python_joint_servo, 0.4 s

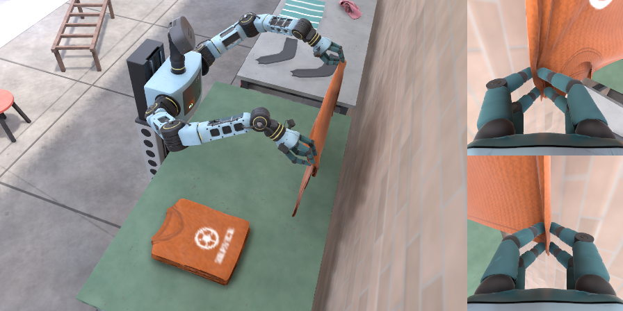R joints 129 44 -108 67 88 -54 26, 711 -331 459, 87 0 -50, 50 0 87, 0, tips 18 -6 131, 19 10 131, -19 9 131, -19 -6 131. L joints 129 39 -108 69 85 -55 34, 713 273 459, 87 0 -50, -50 0 -87, 1, tips 18 -4 127, 19 -21 130, -19 -12 133, -19 6 131. Torso joints 644. Base. Camera 689 -1150 1366, -19 62 -76, 94 34 4
right.servo_j([2.248, 0.776, -1.890, 1.161, 1.537, -0.936, 0.446])
right.gripper.move(0.000)
right.move_thumb(0.018, -0.006, 0.131)
right.move_index(0.019, 0.010, 0.131)
right.move_middle(-0.019, 0.009, 0.131)
right.move_ring(-0.019, -0.006, 0.131)
left.servo_j([2.250, 0.686, -1.891, 1.201, 1.482, -0.952, 0.590])
left.gripper.move(0.001)
left.move_thumb(0.018, -0.004, 0.127)
left.move_index(0.019, -0.021, 0.130)
left.move_middle(-0.019, -0.012, 0.133)
left.move_ring(-0.019, 0.006, 0.131)
torso.move(0.644)
base.move(0.000, 0.000, 0.000)

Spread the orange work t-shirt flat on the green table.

right.servo_j([2.248, 0.665, -1.850, 0.958, 1.533, -0.824, 0.378])
right.move_thumb(0.019, 0.024, 0.109)
right.move_index(0.019, -0.032, 0.097)
right.move_middle(-0.019, -0.032, 0.097)
right.move_ring(-0.019, 0.034, 0.097)
left.servo_j([2.265, 0.590, -1.878, 1.020, 1.454, -0.827, 0.551])
left.gripper.move(0.000)
left.move_thumb(0.019, -0.025, 0.111)
left.move_index(0.019, 0.019, 0.105)
left.move_middle(-0.019, 0.035, 0.095)
left.move_ring(-0.019, -0.034, 0.096)
torso.move(0.645)
